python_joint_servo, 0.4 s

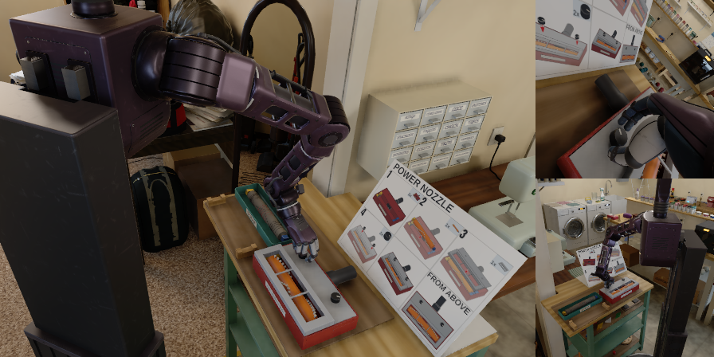R joints 61 37 -131 81 -116 69 4, 322 -314 74, 0 0 -100, -44 -90 0, 31, tips 13 17 104, 20 61 105, 6 61 106, -8 34 55, -18 33 50. Torso joints 934. Base. Camera -481 -496 854, 78 29 -56, 37 -93 4
arm.servo_j([1.057, 0.647, -2.291, 1.417, -2.021, 1.204, 0.065])
arm.gripper.move(0.031)
arm.move_thumb(0.013, 0.017, 0.104)
arm.move_index(0.020, 0.061, 0.105)
arm.move_middle(0.006, 0.061, 0.106)
arm.move_ring(-0.008, 0.034, 0.055)
arm.move_little(-0.018, 0.033, 0.050)
torso.move(0.934)
base.move(0.000, 0.000, 0.000)

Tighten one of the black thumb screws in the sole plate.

arm.servo_j([1.067, 0.644, -2.335, 1.467, -2.126, 1.199, 0.043])
arm.move_index(0.020, 0.062, 0.105)
